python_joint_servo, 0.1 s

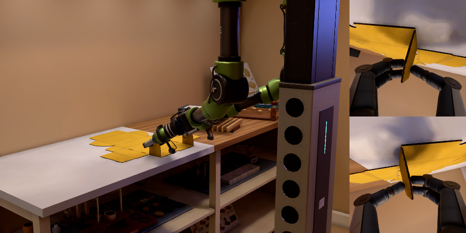R joints -25 -10 77 -69 -48 -10, 523 -114 48, 80 27 -53, -22 96 16, 9, tips 0 -14 129, 12 13 130, -12 13 130. L joints -26 -9 76 -69 -47 -11, 528 96 48, 79 -30 -53, 26 95 -16, 9, tips 0 13 129, 12 -13 131, -12 -13 131. Torso joints 779. Base. Camera -718 1454 563, 62 -75 -21, -77 -63 -1
right.servo_j([-0.437, -0.176, 1.350, -1.201, -0.842, -0.182])
right.gripper.move(0.009)
right.move_thumb(0.000, -0.014, 0.129)
right.move_index(0.012, 0.013, 0.130)
right.move_middle(-0.012, 0.013, 0.130)
left.servo_j([-0.459, -0.155, 1.330, -1.200, -0.821, -0.190])
left.gripper.move(0.009)
left.move_thumb(0.000, 0.013, 0.129)
left.move_index(0.012, -0.013, 0.131)
left.move_middle(-0.012, -0.013, 0.131)
torso.move(0.779)
base.move(0.000, 0.000, 0.000)

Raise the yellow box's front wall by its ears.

right.servo_j([-0.438, -0.164, 1.321, -1.246, -0.856, -0.134])
right.gripper.move(0.001)
right.move_thumb(0.000, -0.009, 0.129)
right.move_index(0.012, 0.008, 0.130)
right.move_middle(-0.012, 0.008, 0.130)
left.servo_j([-0.465, -0.140, 1.301, -1.241, -0.850, -0.142])
left.gripper.move(0.000)
left.move_thumb(0.000, 0.009, 0.129)
left.move_index(0.012, -0.008, 0.131)
left.move_middle(-0.012, -0.008, 0.131)
